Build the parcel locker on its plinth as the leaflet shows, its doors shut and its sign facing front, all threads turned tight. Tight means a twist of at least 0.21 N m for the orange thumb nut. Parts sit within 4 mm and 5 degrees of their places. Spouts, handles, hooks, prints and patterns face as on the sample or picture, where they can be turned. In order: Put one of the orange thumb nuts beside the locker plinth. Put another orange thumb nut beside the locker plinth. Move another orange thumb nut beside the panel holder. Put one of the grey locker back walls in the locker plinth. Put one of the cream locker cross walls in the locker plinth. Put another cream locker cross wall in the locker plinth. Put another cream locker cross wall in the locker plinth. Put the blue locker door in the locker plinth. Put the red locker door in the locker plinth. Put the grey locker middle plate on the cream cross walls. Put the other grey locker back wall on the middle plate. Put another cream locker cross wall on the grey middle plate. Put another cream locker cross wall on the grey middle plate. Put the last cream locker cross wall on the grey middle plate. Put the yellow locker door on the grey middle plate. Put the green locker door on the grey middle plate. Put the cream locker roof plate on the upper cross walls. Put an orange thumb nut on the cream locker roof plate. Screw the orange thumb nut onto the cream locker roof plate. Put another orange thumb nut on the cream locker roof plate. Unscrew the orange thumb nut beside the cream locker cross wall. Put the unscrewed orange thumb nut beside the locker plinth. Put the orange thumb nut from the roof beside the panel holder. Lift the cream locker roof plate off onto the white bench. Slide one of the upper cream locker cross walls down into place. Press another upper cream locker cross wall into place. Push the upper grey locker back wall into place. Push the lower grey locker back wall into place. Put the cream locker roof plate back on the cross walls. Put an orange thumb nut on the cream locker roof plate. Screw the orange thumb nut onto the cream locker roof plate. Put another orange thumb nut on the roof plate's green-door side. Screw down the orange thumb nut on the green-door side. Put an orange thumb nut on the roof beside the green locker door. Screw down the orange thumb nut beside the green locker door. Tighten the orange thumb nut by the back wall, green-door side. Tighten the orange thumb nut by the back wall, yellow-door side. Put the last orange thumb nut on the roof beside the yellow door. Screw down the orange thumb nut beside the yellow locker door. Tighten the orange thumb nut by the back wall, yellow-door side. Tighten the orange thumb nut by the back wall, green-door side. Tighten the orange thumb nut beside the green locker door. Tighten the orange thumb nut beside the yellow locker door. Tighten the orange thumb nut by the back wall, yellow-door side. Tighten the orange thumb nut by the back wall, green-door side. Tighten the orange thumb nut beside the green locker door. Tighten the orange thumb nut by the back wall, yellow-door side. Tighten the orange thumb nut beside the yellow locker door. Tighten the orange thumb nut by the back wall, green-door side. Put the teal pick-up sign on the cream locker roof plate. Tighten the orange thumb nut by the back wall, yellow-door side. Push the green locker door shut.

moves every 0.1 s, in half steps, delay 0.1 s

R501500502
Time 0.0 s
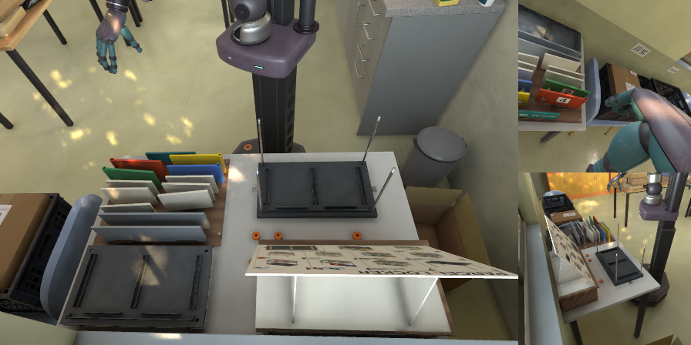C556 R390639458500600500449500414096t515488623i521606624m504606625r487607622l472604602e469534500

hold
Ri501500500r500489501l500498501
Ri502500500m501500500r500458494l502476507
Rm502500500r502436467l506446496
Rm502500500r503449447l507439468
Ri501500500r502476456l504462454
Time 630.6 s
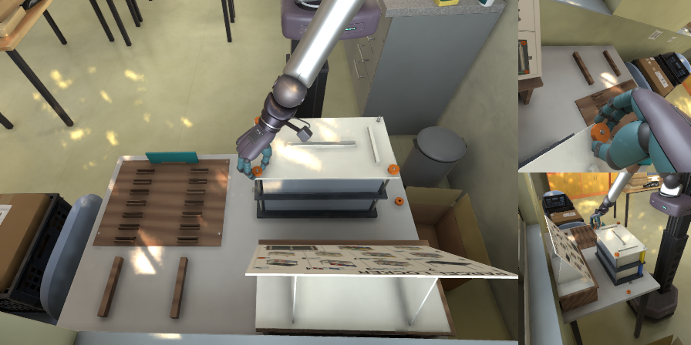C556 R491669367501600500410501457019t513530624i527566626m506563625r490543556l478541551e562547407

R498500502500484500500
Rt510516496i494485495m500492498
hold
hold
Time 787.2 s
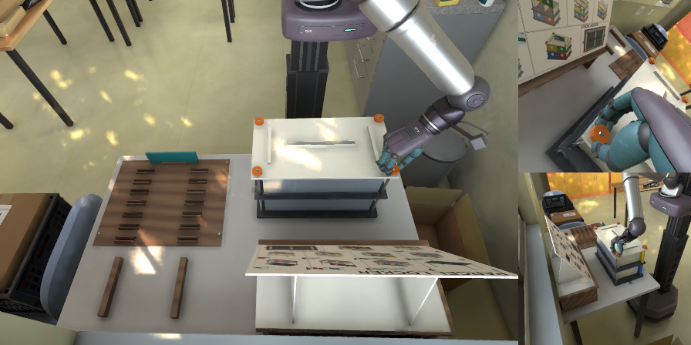C556 R581669364499600500403499475019t515528624i524562626m508561625r490543556l478542551e544562398

hold
hold
hold
hold
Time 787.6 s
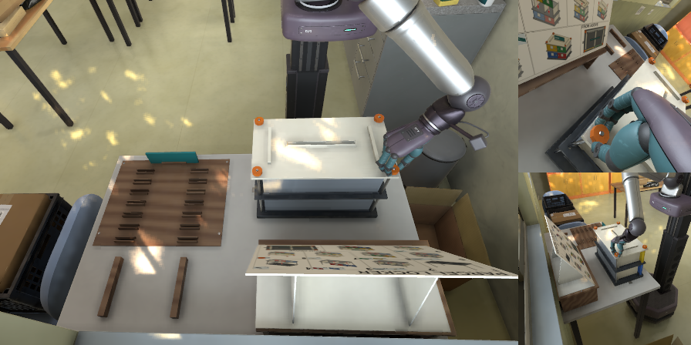C556 R581669364499600500403499475019t515528624i524562626m508561625r490543556l478542551e544562398

hold
hold
hold
hold
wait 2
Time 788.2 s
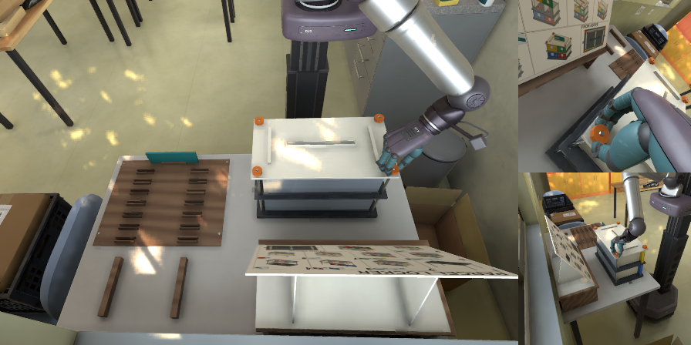C556 R581669364499600500403499475019t515528624i524562626m508561625r490543556l478542551e544562398

hold
R500498500500516498500
R500498500500532498500
R500498500500542498500
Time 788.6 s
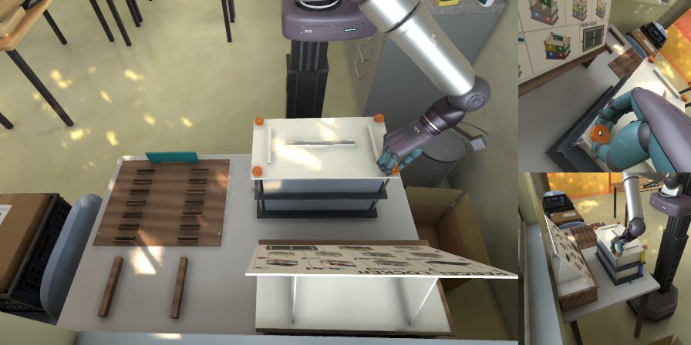C556 R581669364500600500402500481019t515528624i524562626m508561625r490543556l478542551e544563398

R500496500500542500500
R500496500500540500500
R500496500500540500500
R498498500498540500500
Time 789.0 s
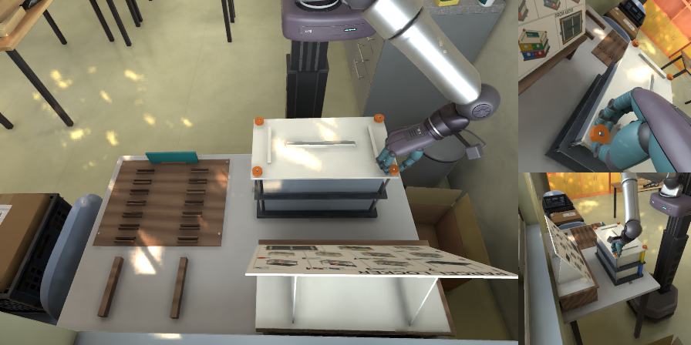C556 R581669364499600501400499504019t515528624i524562626m508561625r490543556l478542551e545566397

R498496500498540500500
R498496500498540500500
R498496500500540498500
R498496500500540498500
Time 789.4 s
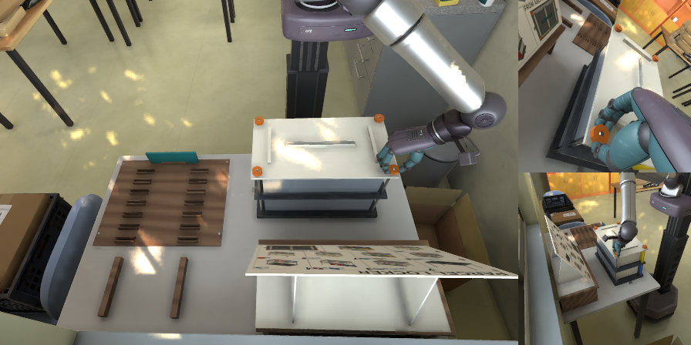C556 R581669364499600500403499524019t515528624i524562626m508561625r490543556l478542551e546568397

R498496500500540498500
R498496500500540500500
R498496500500540500500
R498496500500540500500
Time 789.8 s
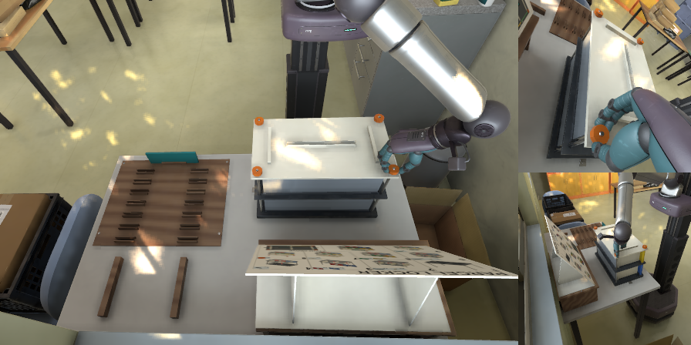C556 R581669364500600500412500547019t514528623i524562626m508562625r490543556l478542551e546572396

R498496500498540500500
R498496500498540500500i497483493m497481490
R498496500500540500500
R498496500500540500500
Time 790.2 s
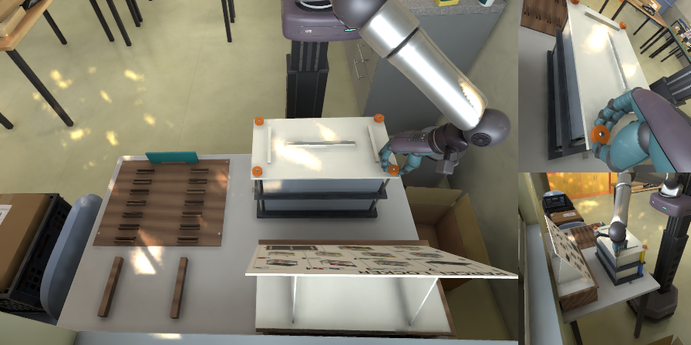C556 R581669364499600500424500565018t513528623i525561625m506562625r490543556l478542551e545574395

R498496502500540498500t510532487m499482491
R498496502500540498500
R498496502500538500500
R498496502500528500500
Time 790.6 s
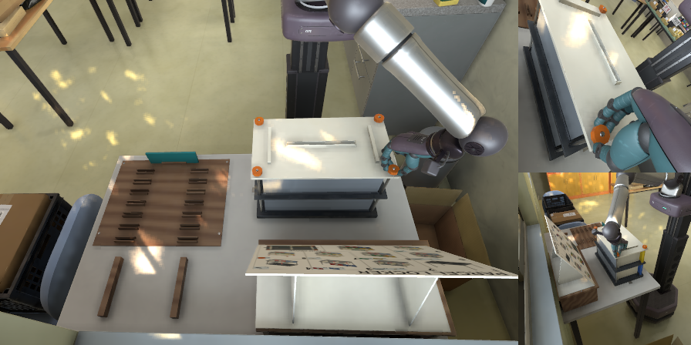C556 R582669364500600500438500579018t512528623i525561625m505562625r490543556l478542551e543576395

hold
hold
hold
Rt512533486
hold
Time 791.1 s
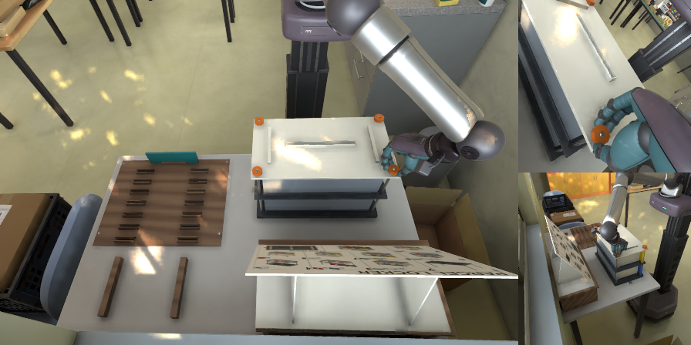C556 R582669364500600500446499584018t512528623i525561625m505562625r490543556l478542551e542577395

hold
hold
R496494500
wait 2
R496496502498516500500
R496496502498530500500
R496496502500540500500
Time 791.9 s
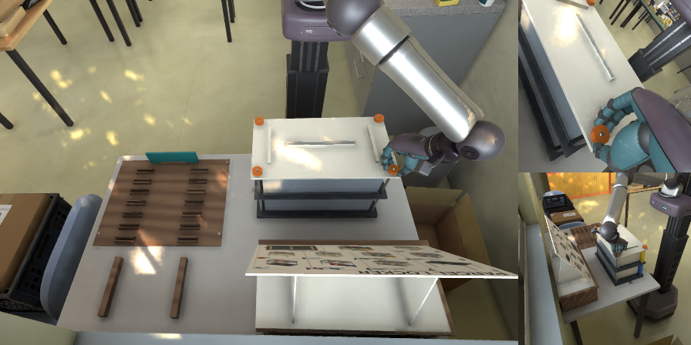C556 R582669364500600500448500586018t512528623i525561625m505562625r490543556l478542551e541577395

R496494500500544500500
R496494500500544500500t513533486i495483493
R498496502500544500500
R500496502500544498500
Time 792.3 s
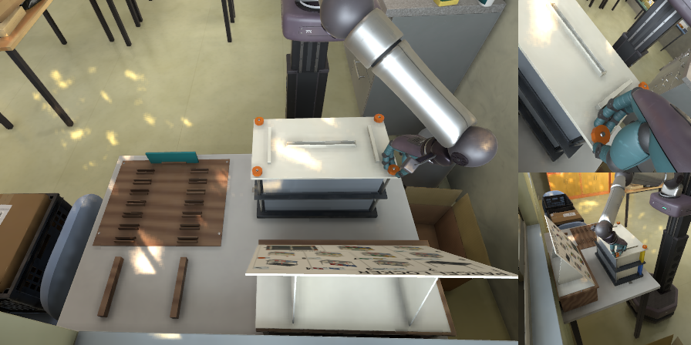C556 R581668363499600500470500595017t518529623i524560625m505563626r490543556l478542551e538579395

R502496502500542498500t506531486m500480489
R502496502500532498500
Rt505531487m499479489
hold
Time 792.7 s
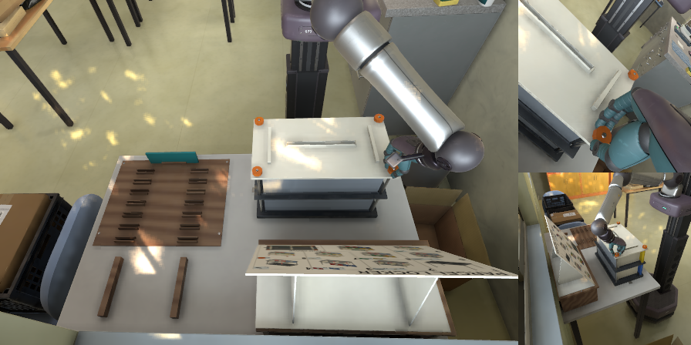C556 R581668363500600501490499600018t517529623i523560625m507564626r490543556l478542551e534579395

hold
Rm504481491
hold
R498498502500500500500t505530487
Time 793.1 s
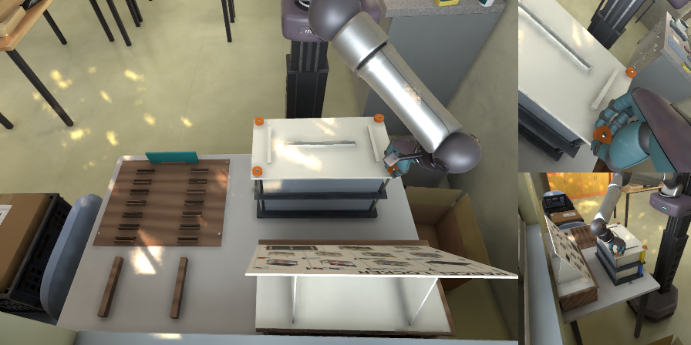C556 R581668363500600501492499600017t518530623i523561625m504562625r490543556l478542551e534579395

hold
Rt501531487m499480490
hold
Rt501519493i498489496m498487494
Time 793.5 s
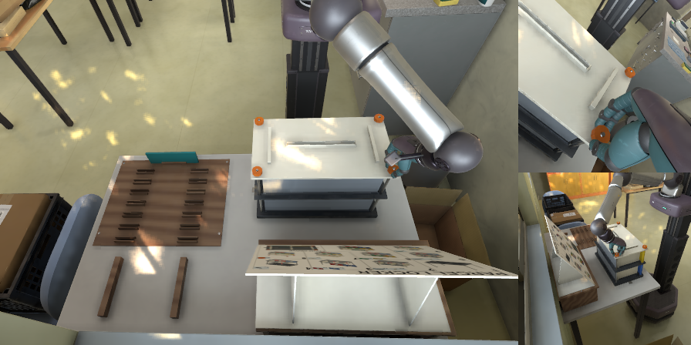C556 R581668363500600501491499600018t518529624i523561625m508564626r490543556l478542551e534579395

Rt502503499i500499500m499497499
Rt502498500i501503500m499501500
Rt502496500i500505500m500503500
Rt501493500i500509500m499507499r500499501l500499501
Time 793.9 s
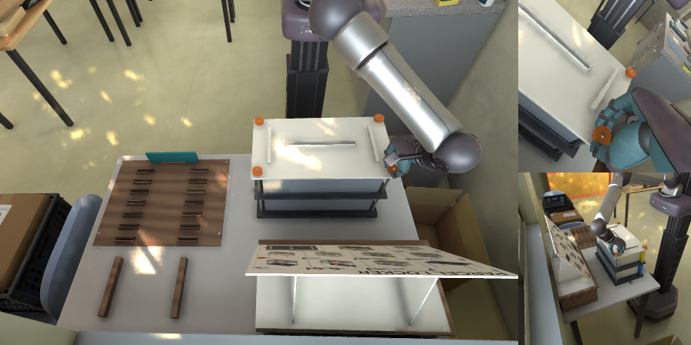C556 R581668363500600501492499600022t518527624i524563625m507566626r490543556l478542551e534579395

Rt499493501i500510500m499507499r500500503l500500503
Rt497496501i500506500r500499504l500499503
Rt497499501m500501500r500497505l501498506
R500488506500496500500t498501500r500498506
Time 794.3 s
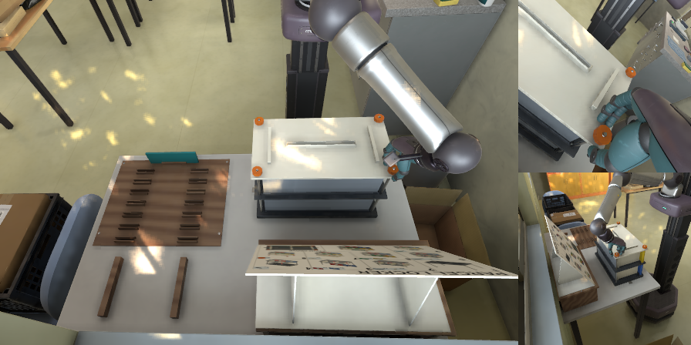C556 R581668363500600501492499600037t517521624i524572625m506573625r490542559l478541554e534579395

R502464510498482500500r500500504l500500503
R504444522498462500500r500501503l500500502
R503442548498434500500r500500502
R503454574500412500500
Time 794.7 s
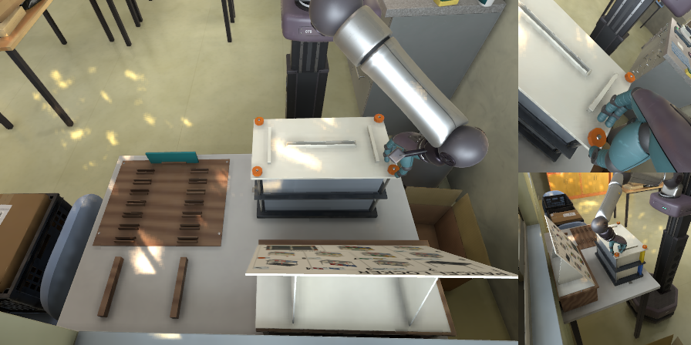C556 R581663365500600500479500598036t516522624i524572625m506572625r490541565l478540558e535573396

R500472596500398500500l501500501
R500484608502394500500
R500490614502392500500
R500494616502392500500
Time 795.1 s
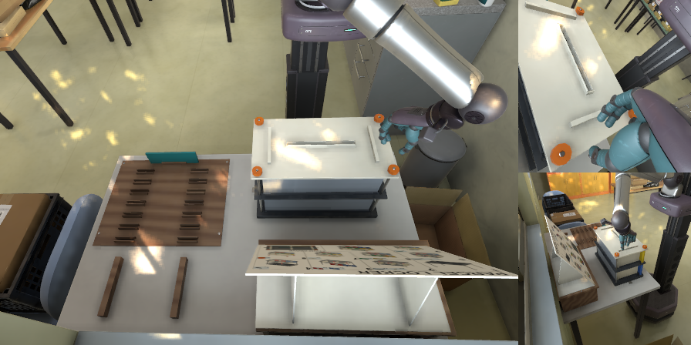C556 R582658380500600500429500570036t516522624i524572625m506572625r490541566l479539559e536562398

R502496614500390500500
R502500612500392502500
R500504606500392502500
R498514592500402502500e532482509
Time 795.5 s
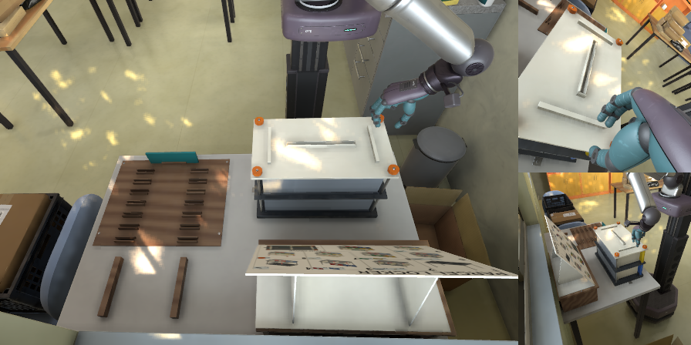C556 R583658397500600500402500521036t516522624i524572625m506572625r490541566l479539560e539555401

R499530570500422500500
R499544548502446500500
R500550526502466500500
R500546512500480500500
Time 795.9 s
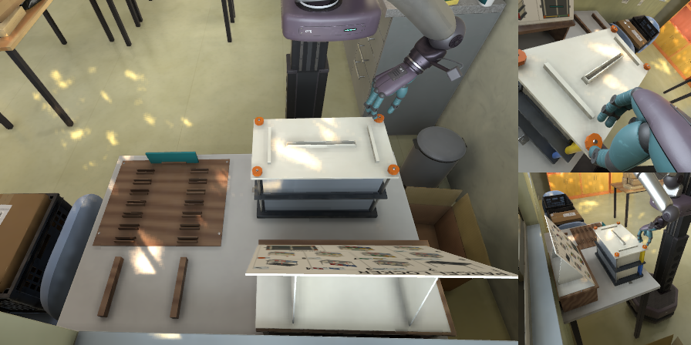C556 R583663410500600500405500470036t516522624i524572625m506572625r490541566l479539560e546555401

R498528506500490500500
hold
R498502502
hold
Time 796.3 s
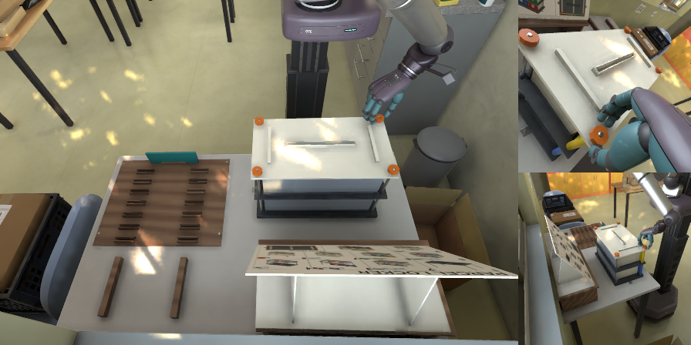C556 R583668411500600500407500464036t516522624i524572625m506572625r490541566l479539560e548557400

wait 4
R498500502
hold
hold
R498500502
hold
hold
Rt499505500i500495500m500495500
R498498502500502500500
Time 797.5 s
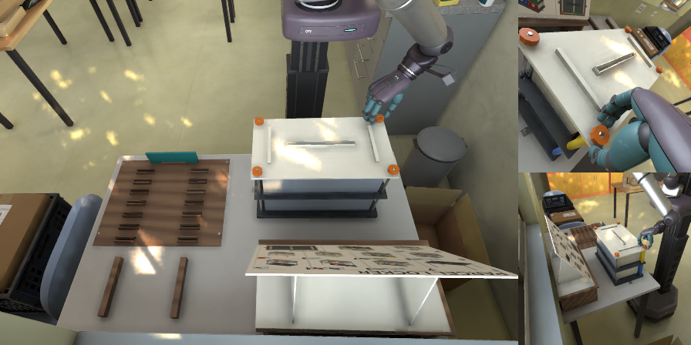C556 R583668411500600500407500464036t516522624i524572625m506572625r490541566l479539560e548558400

R498498502500506500500i500495500m500495500
R498498502500510500500t500499500i500495500m500495500
R498500502500520498500t500499500i500495500m500495500
R498500502500528498500i500495500m500495500
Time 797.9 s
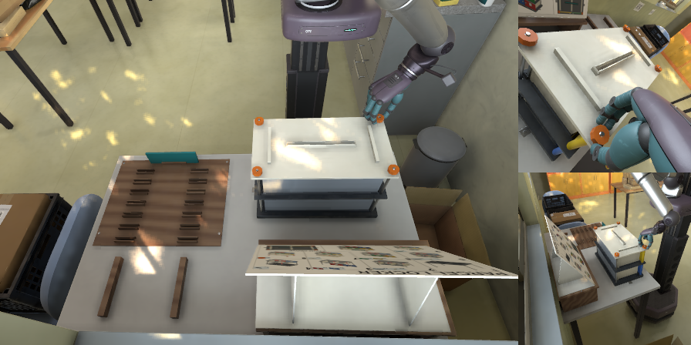C556 R583668411500600500405500467026t515525624i524565625m506565625r490541566l479539560e548558400

R498500502500536500500i500495500m500495500
R500498502500538500500t501507499i500497499m500497499
R500498504500538500500t502521495i499492497m499491496r500500498l500500498
R500498504500538500500t504533488i497486494m499485492r500500497
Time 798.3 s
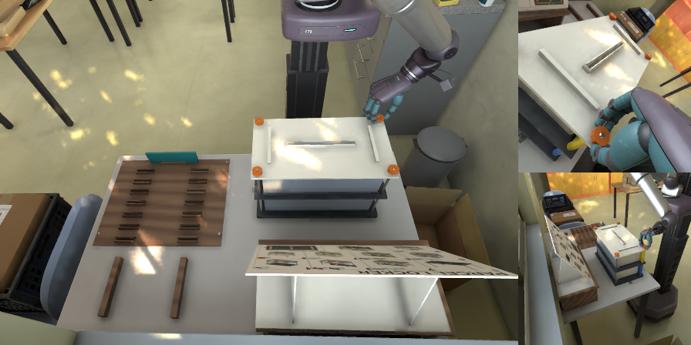C556 R583668411500600500401500487022t515526624i524562625m507563626r490541566l479539560e547560399

R500498504500538500500t504534486i497484494m499482491l501500497
R498498504500540500500t505534485i497482493m499479490r500500497e484516494
R498498504500540500500r500500497l501501498
R498498504500540500500t508533486l500500498
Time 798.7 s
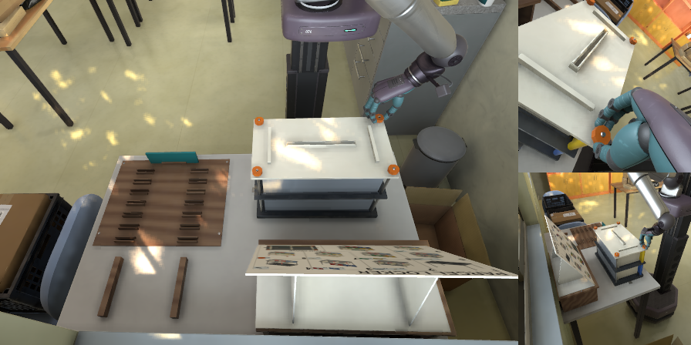C556 R583669411500600500400500509018t512529624i525560625m508564626r490541562l479539556e545562398

R498498504500540500500t509534486r500500497l500500498
R498498506500540498500
R500498506500540498500t512534486i495485494m496478489r500501497l500501498
R500498506500538498500t515534485l500501498
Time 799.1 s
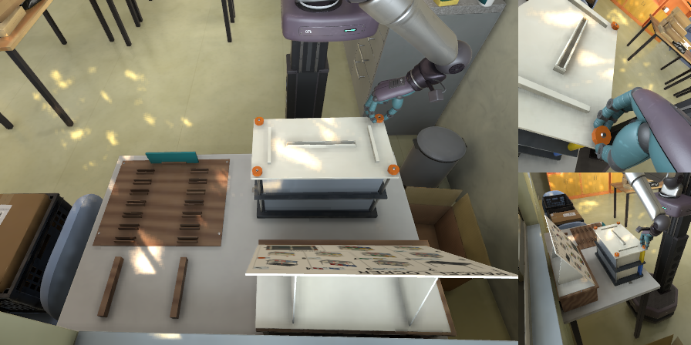C556 R583669410500600500405500531017t508529623i526558624m509564626r490540559l479540554e542563398

R500498508500526500500
R498498504500496500500t518534485i496484493m503481490r500501498l500501498
Ri496481492m504486493
Ri495478491m504489495
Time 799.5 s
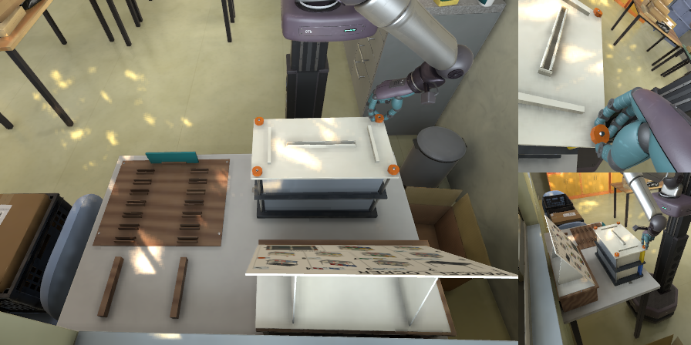C556 R583669411500600500408500540014t511530623i526562625m503557623r490542557l478541552e542563398

Rt512533486r499501499
hold
R498500500500500500500
hold
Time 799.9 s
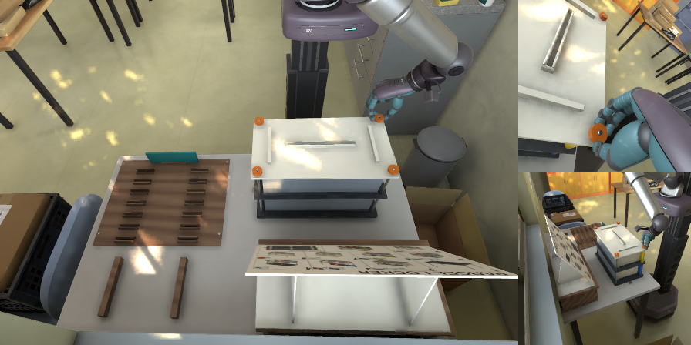C556 R583669412500600501407500537015t514530624i525563626m506557624r490543556l478542551e542563398

Rt511533485i495476489
hold
R498498502500500500500
Ri493476489m499490495
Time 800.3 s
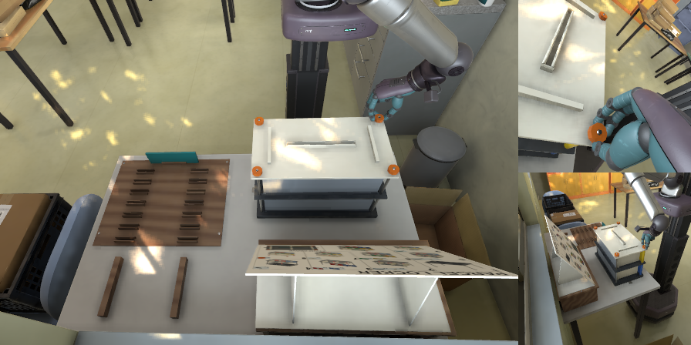C556 R583669412500600501407499537015t515530624i528562625m506556624r490543556l478542551e542563398

hold
Rt509534485i490475489m499493496
Ri486475488m500497499
hold
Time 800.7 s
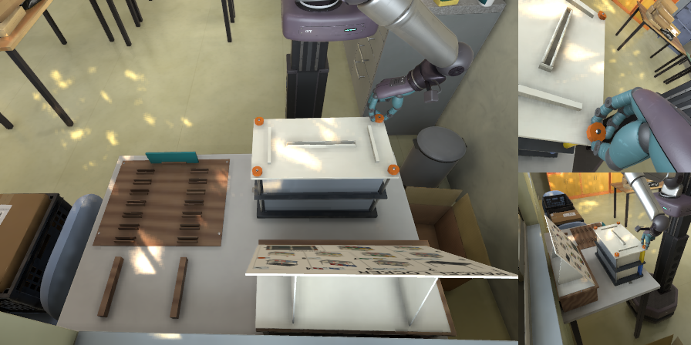C556 R584669413500600501407499537013t516530624i526564626m505552622r490543556l478542551e542563398

Rt509533485i494473488
R498498502500500500500i492473487
Ri494474488m501498499
hold
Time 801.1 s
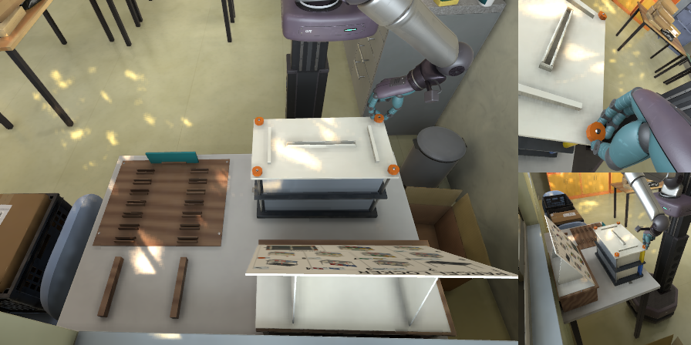C556 R584669414500600502407499537013t519530624i527564626m506551622r490543556l478542551e542564398

Rt506532486m500494496
Rt506533485i486473487
Rt506530488i486475488m499495497
Rt503514496i494489496m500499499
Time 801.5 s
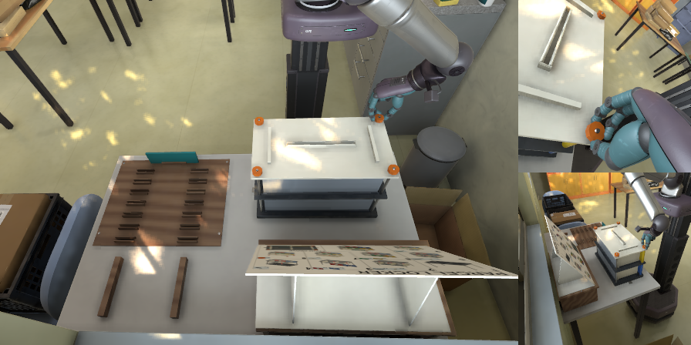C556 R584669413500600502407499537012t517530624i527564626m506550621r490543556l478542551e542564398

Rt501500500i505498499m500501500
Rt501498500i506500499m501504501
Rt500496500i504503499m500505501
Rt499490499i501510499m501518502r500498502l500499501
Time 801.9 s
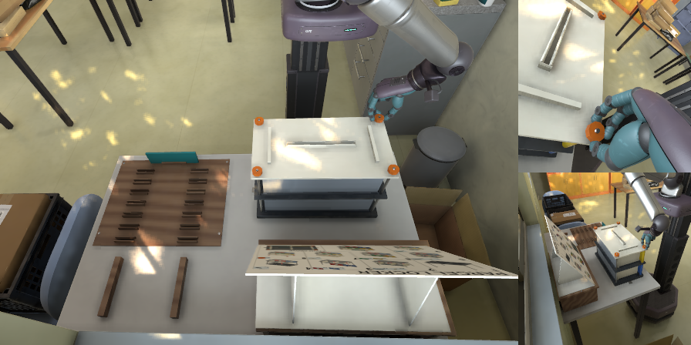C556 R584668413500600502407499537017t518527624i533565625m506553621r490543556l478542551e542564398

Rt498490500i496510500m500522503r500498506l501498505
Rt498496501i493505501m500522503r500499505l500499504
Rm500507502r500500503l500499503
Rt499503500i495498500m500499501r500500505l500500502
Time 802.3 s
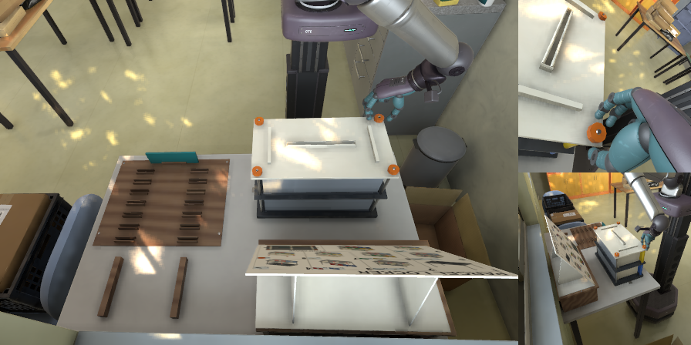C556 R584668413500600502407499537040t516520625i527573625m506576625r490541561l478540555e542563398

Ri497499500
R492484494496496500500r500500504l501500502
R482460480496490498500
R457448465496482498500l500500502
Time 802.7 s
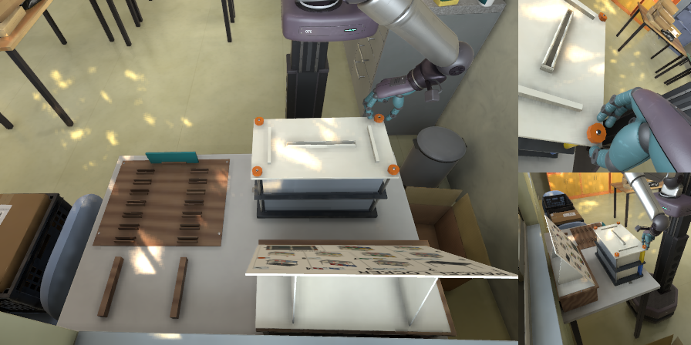C556 R583666411500600500406500535035t515522624i524572625m506572625r490541565l478540557e541561398

R427450457498474500500l500500502
R401464452498470500500
R387476448498470500500
R379484446500470500500
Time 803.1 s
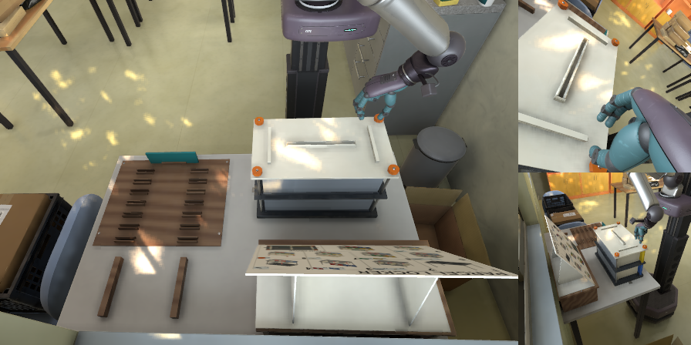C556 R569659403501600499402501520035t515522624i524572625m506572625r490541566l478540559e529552403

R377490446500470502500e411466536
R375494446500470502500
R375496444498470502500
R373496444498470500500
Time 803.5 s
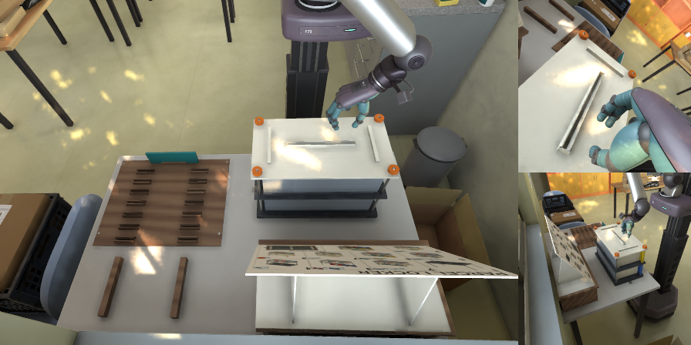C556 R548658393500600500400500503035t515522624i524572625m506572625r490541566l478540559e514546410

R375496444498468500500
R375496444500468500500
R375496444500468502500e431482553
R375498444500470502500
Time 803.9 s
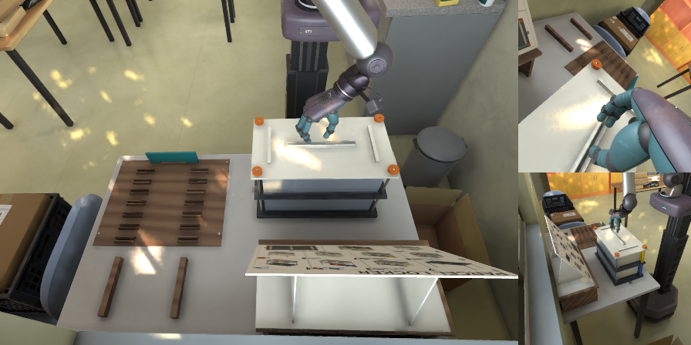C556 R528658383501600500401501484035t515522624i524572625m506572625r490541566l478540559e502541419

R375498444498470502500
R379500446498470500500
R383500448498470500500
R391504452498470500500
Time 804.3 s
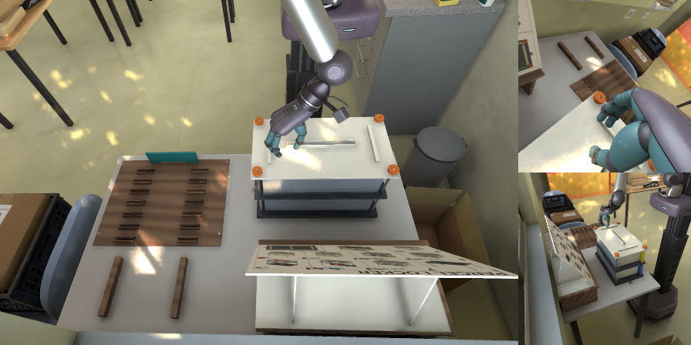C556 R507658374501600500406500467035t515522624i524572625m506572625r490541566l478540559e493539427

R399510456498472502500e455512533
R419522464498474502500
R439534473500480500500
R464544483500484500500
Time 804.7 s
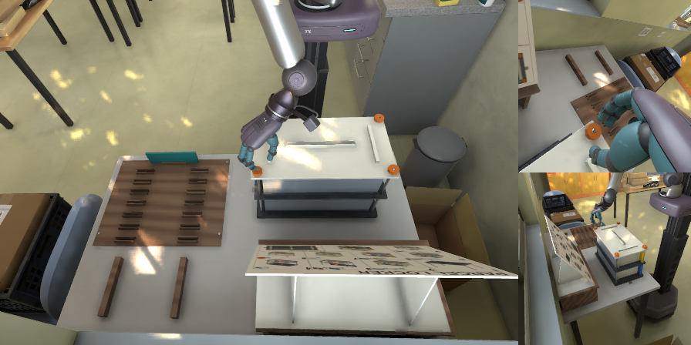C556 R492661367500600500412500453035t515522624i524572625m506572625r490541566l478540559e486542431

R484546492498488500500
R496538498
hold
hold
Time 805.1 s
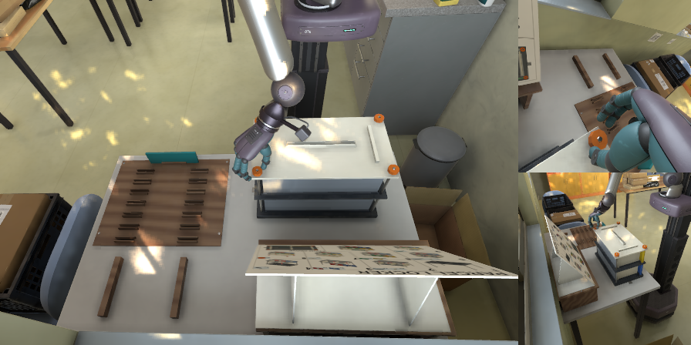C556 R490668365500600499415500448037t515521624i524572625m506572625r490541566l478540559e484546430

hold
hold
Rt500502500
hold
hold
R502500502t500503500
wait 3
R504498506502500500500t500501500i499495500m500495500
R506498508502502500500t499500500
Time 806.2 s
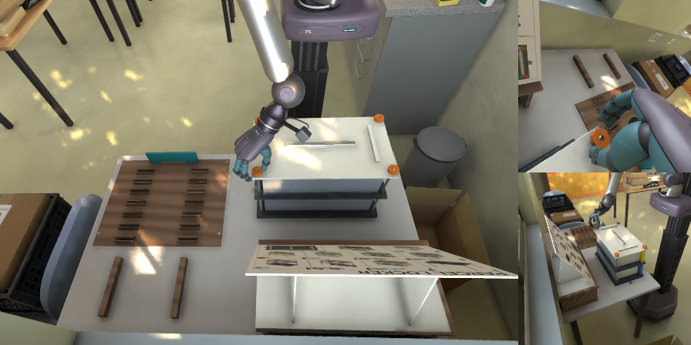C556 R490668365500600499414500448036t515522624i524572625m506572625r490541566l478540559e484547429

R508498508502506500500t500499500i500495500m500495500
R506500506500510500500t500499500i500495500m500495500
R504498502500520502500i500495500m500495500
R500500502500530500500i500494500m500495500
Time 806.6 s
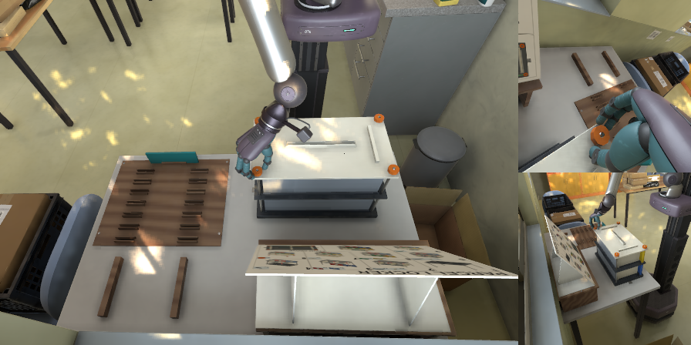C556 R491668366500600500413500451029t515521624i524565626m506565625r490541566l478540559e485547428

R500500502500536500500i500494500m500501500
R502500502500538500500t500505499i500498499m500498499e506518480
R504500504500540500500t501516497i499494498m499493497r500500498l501500499
R502500504500540500500t502528492i498488495m499486494r500500497l501500497
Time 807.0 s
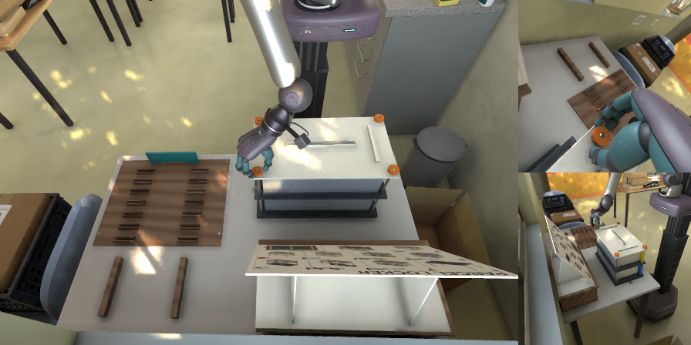C556 R491668366500600500405500470025t515523624i524562626m507565625r490541566l478540559e486550425

R502498504502540500500t504533487i497483493m499482492
R500498504502540500500r500500497
R500498504500540500500t506532487i496482493m499481491r500500497l501501498
R500498504500540500500m499480491l501501498
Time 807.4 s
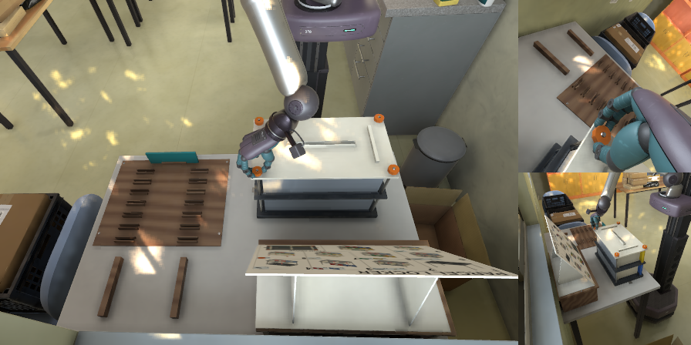C556 R491668366500600500400500493018t512529623i525560625m506564625r490540562l479540556e488552422

R500498506500542500500t509531487r500500497l500501498
R500498506500542500500t511531487l500500498
R500498506500542500500t513532487r500501497l500500498
R502500506502540500500
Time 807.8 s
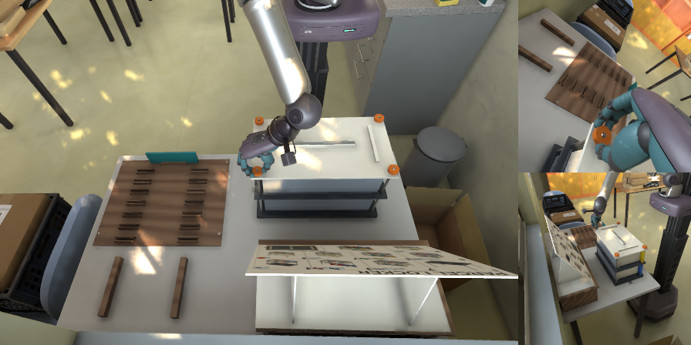C556 R491668366500600500401500516018t508529623i525559625m507563625r490540559l479541554e489555419

R502500506502532500500t515532487r500501498l500501498
R502500504500524500500t516532487i495483493r500501498
R502498504500518500500t518532486
R502498504500516500500
